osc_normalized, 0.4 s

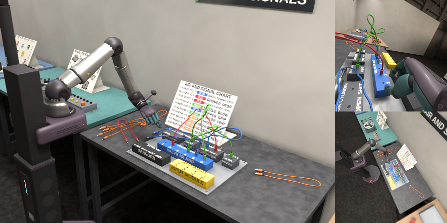R 520 -210 933, 16 -55 -82, -49 -77 42, 13, tips 15 27 124, 15 67 126, 7 44 75, -10 40 66, -21 40 60. Base. Camera -658 -1324 1726, 68 61 -40, 67 -74 2

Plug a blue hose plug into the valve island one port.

[0.034, 0.138, -0.001, 0.160, 0.252, -0.311, 0.73, 0.000, 0.000, 0.000, 0.000, 0.000, 0.000, 0.000, 0.000, 0.000, 0.000, 0.000, 0.000, 0.000, 0.000, 0.000, 0.000, 0.000, 0.000]
